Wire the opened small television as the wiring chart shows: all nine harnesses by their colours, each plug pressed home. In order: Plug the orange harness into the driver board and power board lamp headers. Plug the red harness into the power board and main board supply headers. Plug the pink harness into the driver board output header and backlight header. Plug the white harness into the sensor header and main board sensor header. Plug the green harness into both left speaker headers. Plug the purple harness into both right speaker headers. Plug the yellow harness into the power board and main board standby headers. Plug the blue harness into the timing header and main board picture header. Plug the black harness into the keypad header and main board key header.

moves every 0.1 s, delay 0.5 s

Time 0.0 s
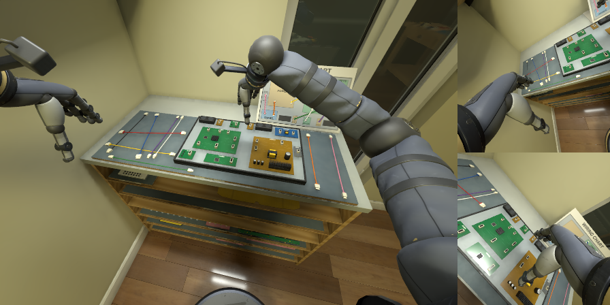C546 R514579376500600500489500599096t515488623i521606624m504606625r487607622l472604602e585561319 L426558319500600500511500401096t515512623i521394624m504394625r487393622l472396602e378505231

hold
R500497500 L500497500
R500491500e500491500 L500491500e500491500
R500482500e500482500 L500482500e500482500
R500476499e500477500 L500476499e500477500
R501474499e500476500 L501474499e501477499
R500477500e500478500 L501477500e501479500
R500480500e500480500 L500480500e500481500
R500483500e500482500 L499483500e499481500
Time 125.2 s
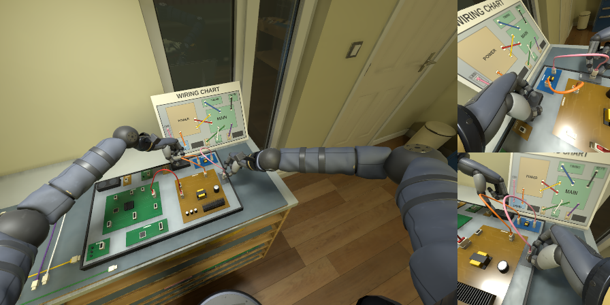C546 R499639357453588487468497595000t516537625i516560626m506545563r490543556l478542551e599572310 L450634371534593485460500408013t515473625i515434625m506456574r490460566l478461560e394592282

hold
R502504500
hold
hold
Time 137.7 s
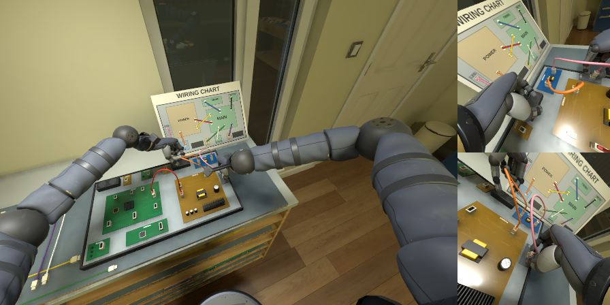C546 R496639356493600504464494593009t515530624i516564626m506543570r490540562l478540556e582562320 L450634371534593485460500408013t515473625i515434625m506456574r490460566l478461560e394591282

Rt500504499i501495498
Rt501510497i502491496m500500498r500500498l500500498
Rt501516495i502488494m500500497r500500497l501500497
Rm500500497r500500497
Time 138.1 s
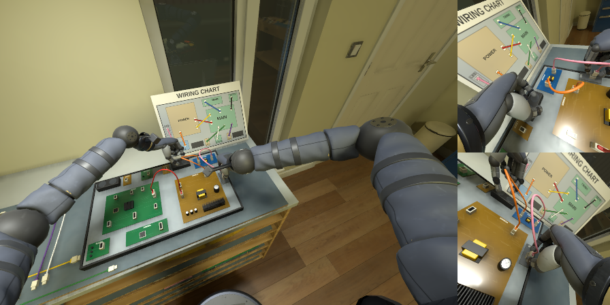C546 R496639356493600504464494593004t515533625i516559626m506544574r490540566l479539560e583561320 L450634371534593485460500408013t515473625i515434625m506456574r490460566l478461560e394591282

Rm500500497r500500497l501501497
Rm500500497r500500497
Rm500500497r500500497l500500498
Rt502513496m500500497r500500497l500500498
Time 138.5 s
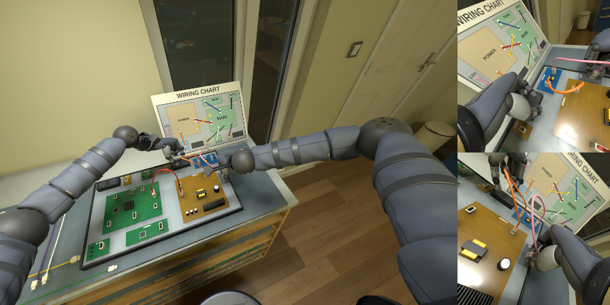C546 R496639356493600504464494593002t515533624i516556625m506544572r490540564l479539558e583561319 L450634371534593485460500408013t515473625i515434625m506456574r490460566l478461560e394591282

hold
Rm500500497r500501498l500501498
hold
Rm500500497r499501498l500501498
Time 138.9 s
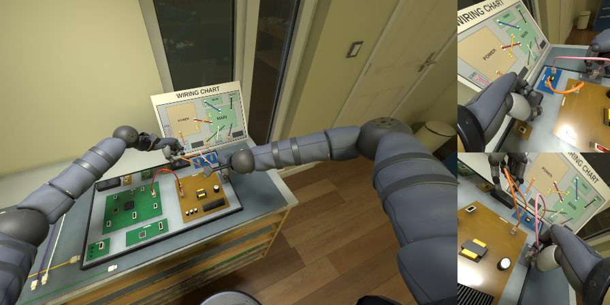C546 R496639356493600504464494593002t515534624i516556625m507544568r490540560l479540555e583562319 L450634371534593485460500408013t515473625i515434625m506456574r490460566l478461560e394591282

hold
R500500500500499500500t502516495i503485494m500501499r499501499l500501499
R500501501497497499500t503525490i504476489r500502500
R500502503494496497500t504528488i505474487e493490503
R499504503492502496500i504473487r500501500
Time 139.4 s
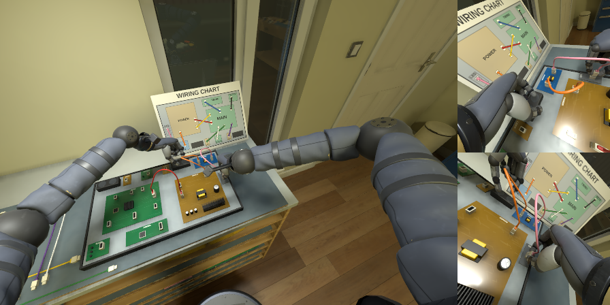C546 R496639356493600504464494593002t515533624i516556625m507544564r490541557l479541552e583562319 L450634371534593485460500408013t515473625i515434625m506456574r490460566l478461560e394591282

R500505503491508497500
R501505502496505498500m500500499r500500499
R501506500501498500500
R501506499502497501500
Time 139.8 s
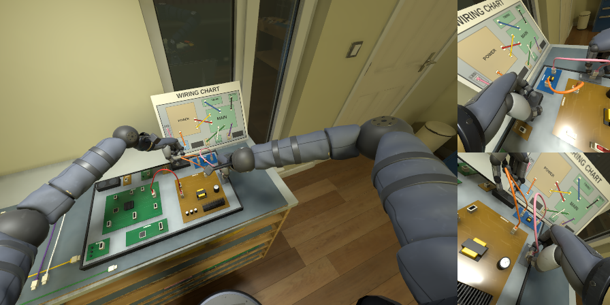C546 R496640357496600498460500592001t516535624i517556625m507545563r490543557l478542551e581560320 L450633371534593485460500408013t515473625i515434625m506456574r490460566l478461560e394592283

hold
hold
hold
R502507500503500501500t504533484i507467481
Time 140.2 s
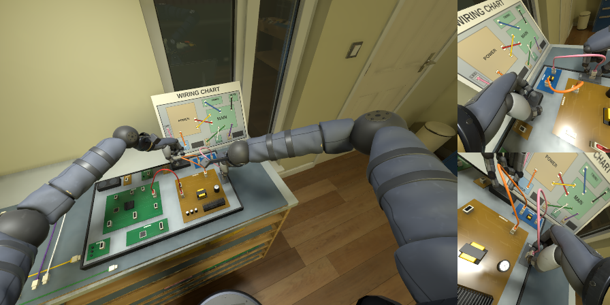C546 R496640358497600494464504593001t516535624i516556625m507545563r490543556l478542551e579559321 L450634371534593485460500408013t515473625i515434625m506456574r490460566l478461560e394592283

R503508499506500502500t504534483i507465480e505507498
R503508499509500503500t505535483e507510497
R503509499509500503500
R502509501501500500500
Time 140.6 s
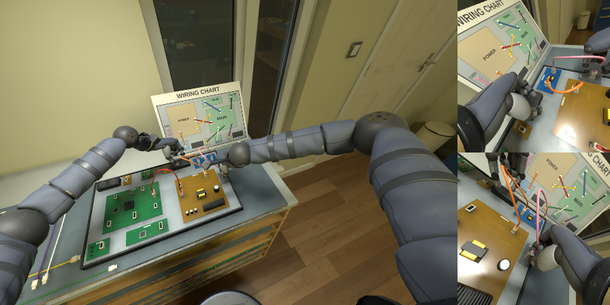C546 R496640357497600495463503593001t516535624i516556625m507545562r490543556l478542551e580559321 L450634371534593485460500408013t515473625i515434625m506456574r490460566l478461560e394592283

R502510503495500498500
R502510502499501499500
R502510500505501501500
R502510500503500501500
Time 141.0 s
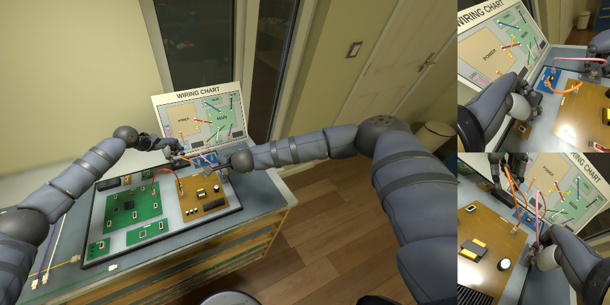C546 R496640357492600506463491593001t516535624i516556625m507545562r490543556l478542551e582562320 L450633371534593485460500408013t515473625i515434625m506456574r490460566l478461560e394592283

R502508501498500500500
R502508502497500499500
hold
hold
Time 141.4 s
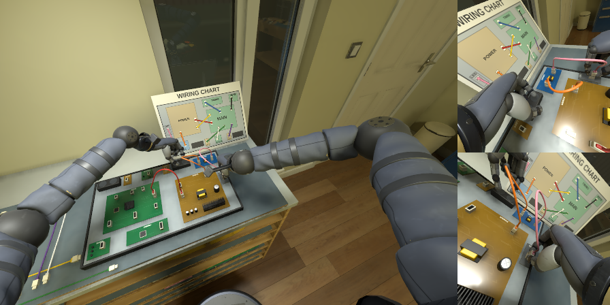C546 R496641357492599508463490593001t516535624i516556625m507545562r490543556l478542551e582563320 L450634371534593485460500408013t515473625i515434625m506456574r490460566l478461560e394592283

hold
R501504500t503527488i505473486 Lt500501500i500499500
R500501500t501510497i502490497 L500500502
R499501500t500499500i500501500 L500499501
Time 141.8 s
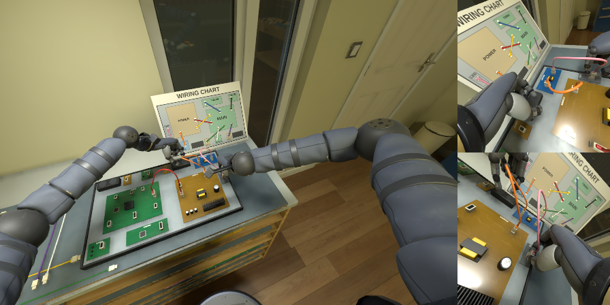C546 R496641358493600505463493593001t516535624i516556625m507545562r490543556l478542551e582562320 L450634371534593485460500408013t515473625i515434625m506456574r490460566l478461560e394592283

R500500500t500498500i499502500 L500497500
R503497501t500497500i499503500e501495500 L500496500
R506491502t500496500i499503500e505491499 L500496500
R509482503500500499500t500494500i500508499m500499505r500500503l500498504e509485498 L500496500499501499500
